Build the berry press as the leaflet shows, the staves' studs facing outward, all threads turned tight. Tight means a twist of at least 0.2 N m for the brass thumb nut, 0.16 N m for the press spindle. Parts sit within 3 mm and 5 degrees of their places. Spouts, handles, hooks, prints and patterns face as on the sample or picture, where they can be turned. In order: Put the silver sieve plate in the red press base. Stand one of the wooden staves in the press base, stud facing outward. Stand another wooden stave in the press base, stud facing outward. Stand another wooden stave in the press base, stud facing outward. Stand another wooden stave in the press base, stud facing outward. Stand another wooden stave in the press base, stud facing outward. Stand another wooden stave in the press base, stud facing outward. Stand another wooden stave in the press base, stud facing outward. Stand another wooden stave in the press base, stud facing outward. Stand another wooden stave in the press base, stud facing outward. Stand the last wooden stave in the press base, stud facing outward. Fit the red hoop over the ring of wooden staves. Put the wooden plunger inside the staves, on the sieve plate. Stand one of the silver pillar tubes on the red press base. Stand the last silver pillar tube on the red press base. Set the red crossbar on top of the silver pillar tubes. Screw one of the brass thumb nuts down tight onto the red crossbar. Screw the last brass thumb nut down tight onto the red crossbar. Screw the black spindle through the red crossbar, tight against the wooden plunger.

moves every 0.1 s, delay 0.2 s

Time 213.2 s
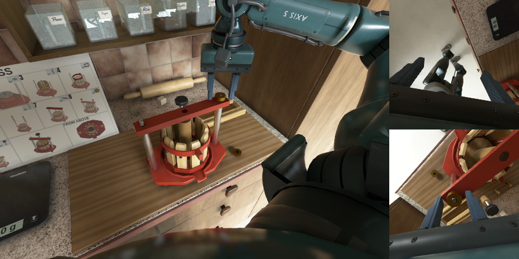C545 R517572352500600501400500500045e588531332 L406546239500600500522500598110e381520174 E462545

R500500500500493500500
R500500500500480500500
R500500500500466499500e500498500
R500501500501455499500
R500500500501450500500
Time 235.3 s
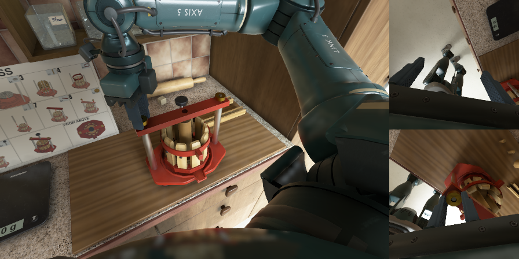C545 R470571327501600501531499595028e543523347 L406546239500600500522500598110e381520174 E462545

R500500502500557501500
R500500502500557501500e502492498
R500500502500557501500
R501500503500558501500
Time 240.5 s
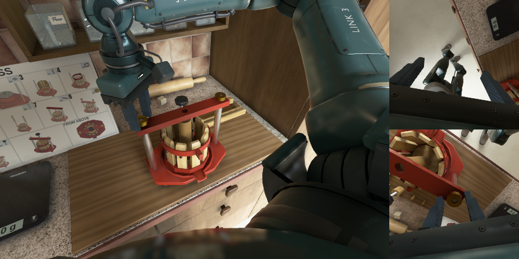C545 R470572328501600501489501401040e544511343 L406546239500600500522500598110e381520174 E462545

R500500500501443500500
R500501500501444500500e501508503
R500500500500444499500
R500500500500444499500
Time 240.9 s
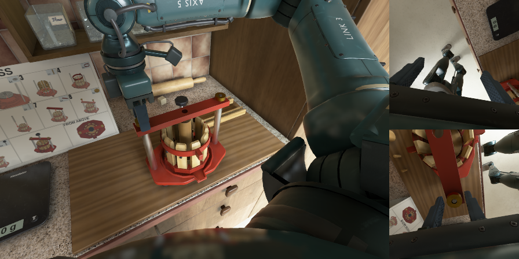C545 R470572327500600501565501424040e544515344 L406546239500600500522500598110e381520174 E462545

R500500500500444499500e499506502
R500500500500444500500
R500500500500444500500
R501500500500444500500e500507502
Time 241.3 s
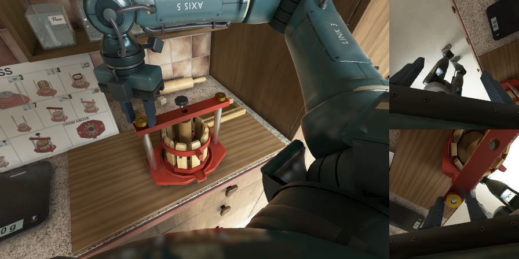C545 R470571327501600501600499494040e543517345 L406546239500600500522500598110e381520174 E462545

R500500501500444499500
R500500500501444499500
R500501500501444500500e499507502
R500500500500445500500
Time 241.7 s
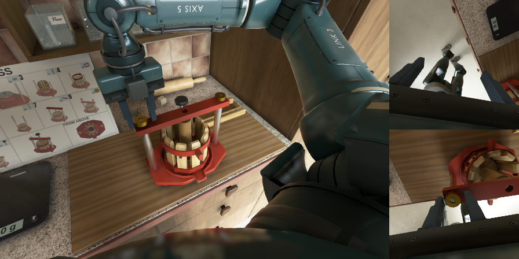C545 R470571328501600501573498569040e543521346 L406546239500600500522500598110e381520174 E462545

R500500500500452499500
R500500500500461499500e498501500
R500500500500477500500
hold
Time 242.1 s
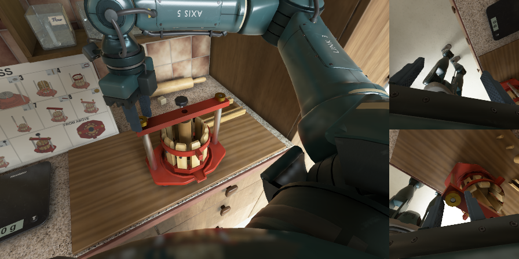C545 R470572327501600501512499599040e543523347 L406546239500600500522500598110e381520174 E462545

hold
R500500500500501500495
hold
R500500500500500500495
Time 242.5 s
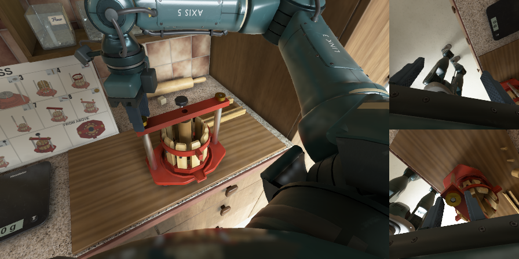C545 R470572328501600501505499600035e543523346 L406546239500600500522500598110e381520174 E462545

hold
R500500500500500500495
hold
R500500501500500500495
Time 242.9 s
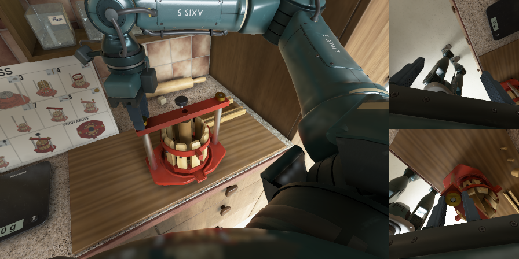C545 R470572327501600501505499600027e543523347 L406546239500600500522500598110e381520174 E462545

hold
R500500501500503500500
R500500501500515500500
R500500501500529500500
R500500501500543500500
R500500502500553501500
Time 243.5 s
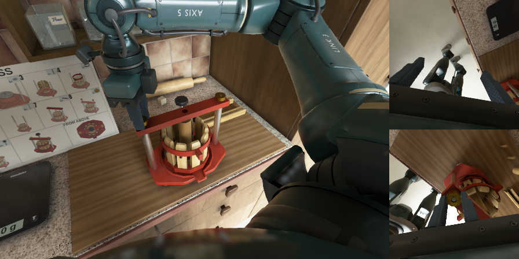C545 R470572327501600501518499598027e543522347 L406546239500600500522500598110e381520174 E462545

R500500502500557501500e502492498
R500500502500557501500
R500500502500557500500
R500500502500557500500e500491497
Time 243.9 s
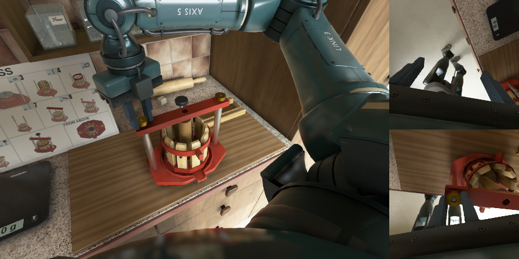C545 R470572327501600501580499560027e543520346 L406546239500600500522500598110e381520175 E462545

R501500503500557500500
R501500503501558500500
R501500503501558500500
R502500502500558500500e502491497
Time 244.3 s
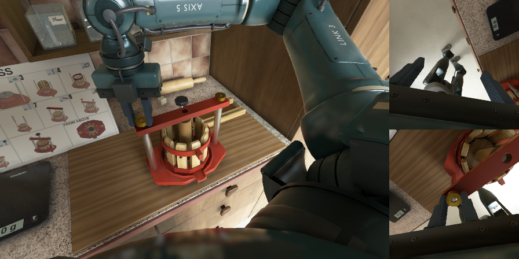C545 R470572327501600500599499484026e543517345 L406546239500600500522500598110e381520175 E462545

R502500502500558500505
R502500502500557500500
R502500502500557500500e501490496
R502500501500557500500
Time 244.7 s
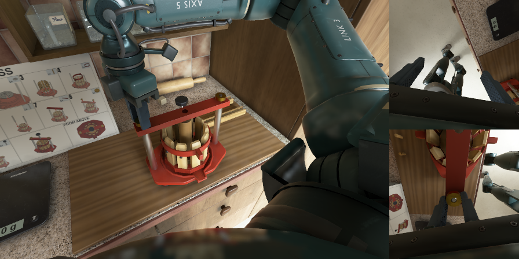C545 R470572327500600501555500417026e544514344 L406546239500600500522500598110e381520174 E462545

R503500501500557500500
R503500501500557500500
R502500500500558500500e501488495
R502500500499558500500
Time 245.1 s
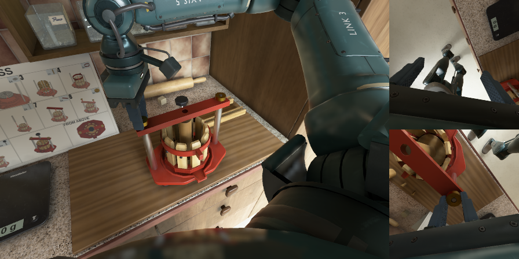C545 R470572327500600501477501403026e544510342 L406546239500600500522500598110e381520174 E462545

R502500500499557500500
R502500499499557501500e501489494
R502500499499557501500
R501500499499557501500
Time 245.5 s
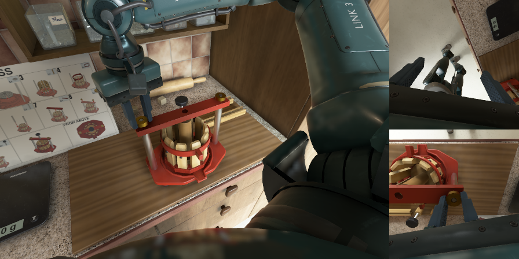C545 R470572328501600502413502450026e543505340 L406546239500600500522500598110e381520174 E462545

R501500499499557501500
R500499499500557501500e500486492
R500499499500557501500
R500499499500555501500
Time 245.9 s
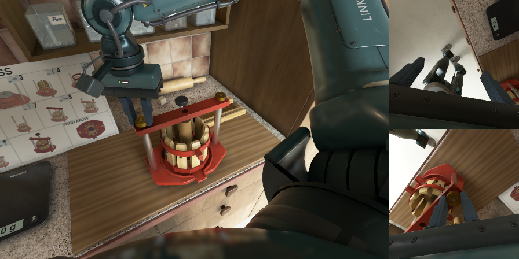C545 R470572328501600501404501529026e543501337 L406546239500600500522500598110e381520174 E462545

R499499499500549501500
R499499499500539501500
R499499499500523501500
hold
